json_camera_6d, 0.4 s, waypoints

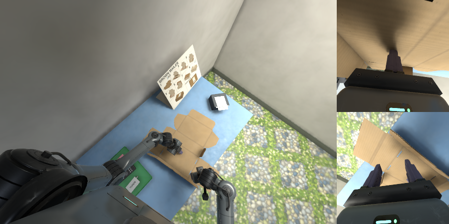R 178 376 771, 0 36 93, -98 18 -7, 64. L 85 285 914, 46 57 68, 56 -78 28, 0. Base. Camera 1775, 0 -36 -93
{"right": {"position": [0.178, 0.376, 0.771], "rotation": [0.196, 0.914, -0.357, -0.981, 0.184, -0.067], "gripper": 0.064}, "left": {"position": [0.085, 0.285, 0.914], "rotation": [-0.691, -0.250, 0.678, 0.559, -0.780, 0.282], "gripper": 0.000}, "base": [0.000, 0.000, 0.000]}

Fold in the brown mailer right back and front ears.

{"right": {"position": [0.144, 0.461, 0.745], "rotation": [0.672, 0.688, -0.273, -0.740, 0.626, -0.245], "gripper": 0.064}, "left": {"position": [0.077, 0.293, 0.924], "rotation": [-0.707, -0.253, 0.661, 0.557, -0.774, 0.299], "gripper": 0.000}, "base": [0.000, 0.000, 0.000]}
